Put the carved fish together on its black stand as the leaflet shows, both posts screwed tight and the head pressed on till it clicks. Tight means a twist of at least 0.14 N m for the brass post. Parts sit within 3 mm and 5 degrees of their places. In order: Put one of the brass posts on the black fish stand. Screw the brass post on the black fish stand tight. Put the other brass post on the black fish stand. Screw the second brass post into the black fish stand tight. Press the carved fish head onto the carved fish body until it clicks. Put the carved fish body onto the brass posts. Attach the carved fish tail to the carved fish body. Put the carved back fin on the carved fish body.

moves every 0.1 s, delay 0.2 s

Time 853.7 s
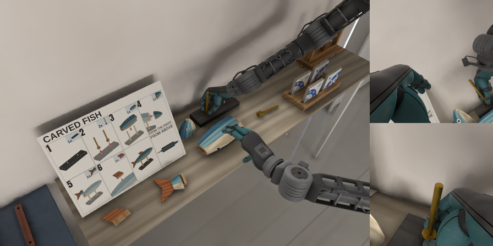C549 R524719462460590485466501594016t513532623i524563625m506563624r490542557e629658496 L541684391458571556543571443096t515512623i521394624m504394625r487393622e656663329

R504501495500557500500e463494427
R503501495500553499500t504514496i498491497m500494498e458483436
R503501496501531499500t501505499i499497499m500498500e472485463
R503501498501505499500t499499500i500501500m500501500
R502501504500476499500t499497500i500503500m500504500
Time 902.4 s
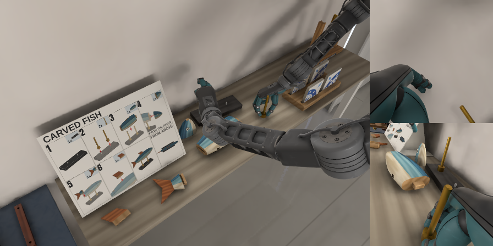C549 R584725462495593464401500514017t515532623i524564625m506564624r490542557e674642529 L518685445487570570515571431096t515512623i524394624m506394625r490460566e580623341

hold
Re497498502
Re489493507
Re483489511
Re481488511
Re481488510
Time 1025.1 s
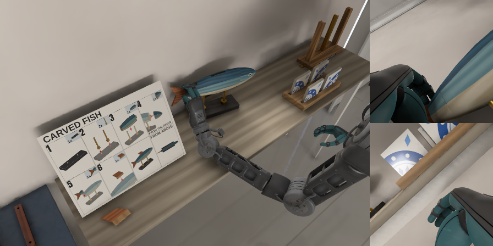C549 R647748448403522489489499599051t515514624i521579626m504580625r487580621e755702481 L501692458451504587499600495047t516483624i523420626m507421626r490457557e595722365

Lr500501505
Li500502500r500501504
Lr500501504
hold
hold
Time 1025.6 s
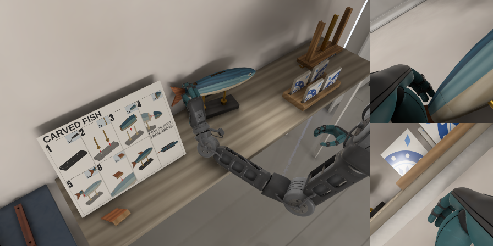C549 R647748448403522489489499599051t515514624i521579626m504580625r487580621e755702481 L501692458451504587499600495058t515490624i523417626m507417626r490459565e595722365

L504499494
L507499488
L510500482
L512500480
L513499477
L514499477
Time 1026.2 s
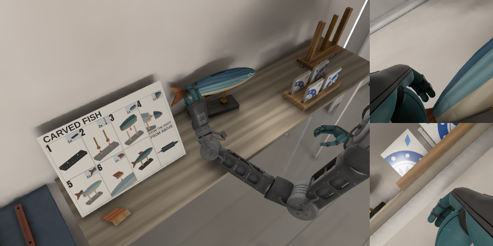C549 R647748448403522489489499599051t515514624i521579626m504580625r487580621e755702481 L505692451451504587499600495057t515489624i523417626m507417626r490460566e599723359

L509499485
L503500495
hold
hold
hold
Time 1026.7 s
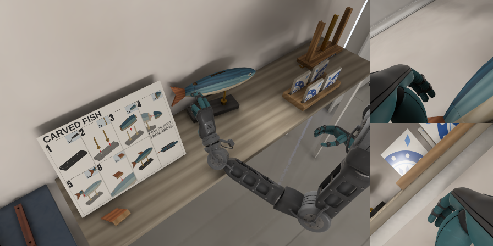C549 R647748448403522489489499599051t515514624i521579626m504580625r487580621e755702481 L509691444451504587499600495057t515489624i523417626m507417626r490460566e603723353

Lt500503501i500496501m499505498
Lt500509501i497489501m498519489
Lt500517500i494483499m499532472
Lt501518498i494483497m500532461
Lt500513498i495489498m502519463
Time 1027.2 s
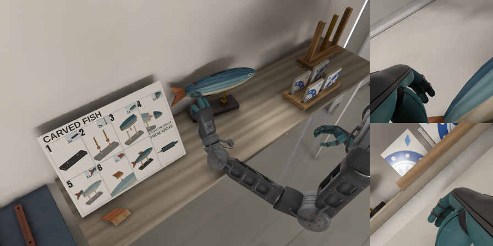C549 R647748448403522489489499599051t515514624i521579626m504580625r487580621e755702481 L509691444451504587499600495062t515499625i520405626m505438612r490460566e603723353

hold
hold
Lm500500497
hold
hold
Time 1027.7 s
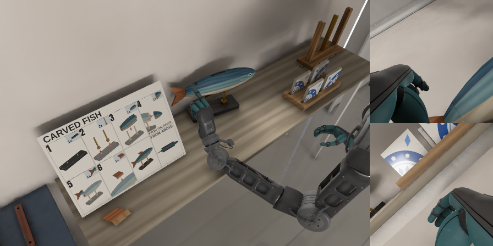C549 R647748448403522489489499599051t515514624i521579626m504580625r487580621e755702481 L509691444451504587499600495070t515512623i515396624m506457574r490460566e603723353

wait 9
L492496486502494493500t500487501i499508501
L483493473504487485500t500484500i499512501
L482495470504485483500t500486498i500511500
L484496473504487485500t500490493
L484497475504487486500t500489486i500508489
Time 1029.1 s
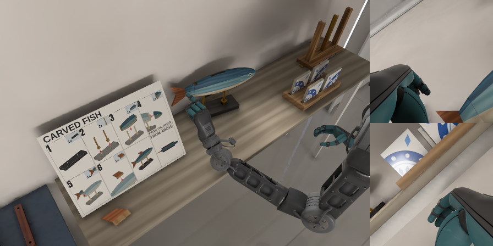C549 R647748448403522489489499599051t515514624i521579626m504580625r487580621e755702481 L503690435440510579516599500049t515497623i515409626m506457574r490460566e608724352

L483498475504487486500t501491491i500510490
L485499478503488488500t500495500i501508497m500500498r500500498
L487499480503489489500t500500498i500502492m499500500r501500500
L485500478503489487500t498501496i500499494m500500501
L483500475503487486500t500501495i500498494m500500501r500500501
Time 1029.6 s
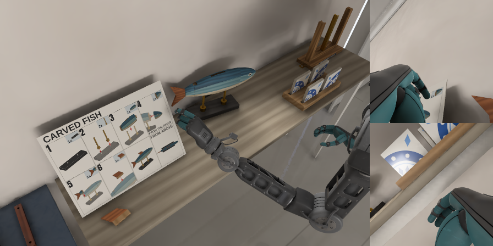C549 R647748448403522489489499599051t515514624i521579626m504580625r487580621e755702481 L494689422428522566538592512031t515485615i515421617m506457573r490460565e613725353

L483500476503487487500t500501498i500500498
L484501478504488487500t501500499
L485501479503489488500i500501499
L486501479503489488500e491499505
L484502477503488487500e486498500
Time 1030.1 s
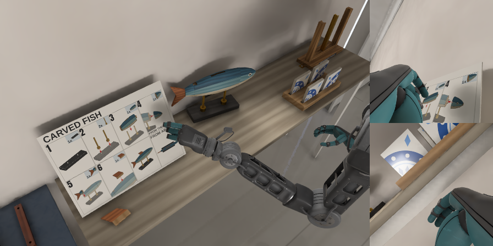C549 R647748448403522489489499599051t515514624i521579626m504580625r487580621e755702481 L484690409422537551556579527032t515486609i515420610m506457574r490460566e612725357

L482503475503487486500e480496494
L483503476503488487500e479494492
L485502479503489488500e481495498
L485503479503489488500
L483505477503488487500
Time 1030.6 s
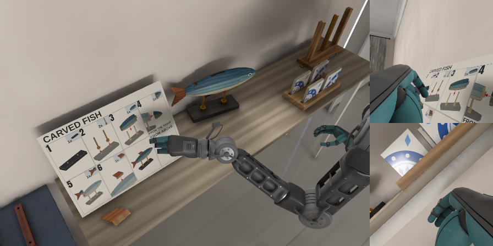C549 R647748448403522489489499599051t515514624i521579626m504580625r487580621e755702481 L475693395424555536565560546032t515486609i515421610m506457574r490460566e602723355

L482505476503488486500
L482505476503488486500
L484505477503489487500
L485505479503489488500
L484506477503488487500e475487509
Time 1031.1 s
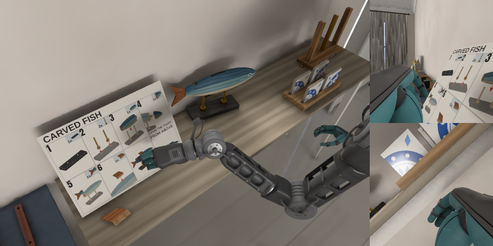C549 R647748448403521489489499599051t515514624i521579626m504580625r487580621e755702481 L467696383433570525566542562032t515486609i515421610m506457574r490460566e590720363

L482508475503487486500
L482507476503488487500
L483507479503490488500
L484508479503490488500
L484509477503488487500
